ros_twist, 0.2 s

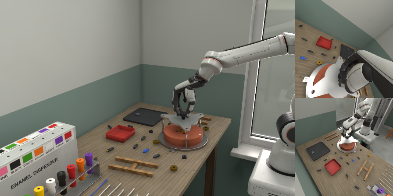R 525 63 144, 0 1 -100, 94 -34 -1, 24, tips 21 45 176, 34 90 178, 8 91 177, -15 60 79, -31 59 72. Base. Camera 47 1217 648, 48 -81 -33, -86 -50 -1

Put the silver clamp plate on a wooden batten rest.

twist: {linear: {x: 0.000, y: 0.003, z: 0.005}, angular: {x: 0.00, y: 0.00, z: 0.00}}
gripper: {position: 0.009}
thumb: {thumb_x: 0.000, thumb_y: 0.000, thumb_z: 0.000}
index: {index_x: 0.000, index_y: 0.000, index_z: 0.000}
middle: {middle_x: 0.000, middle_y: 0.000, middle_z: 0.000}
ring: {ring_x: 0.000, ring_y: 0.000, ring_z: 0.000}
little: {little_x: 0.000, little_y: 0.000, little_z: 0.000}
cmd_vel: {linear: {x: 0.000, y: 0.000}, angular: {z: 0.00}}
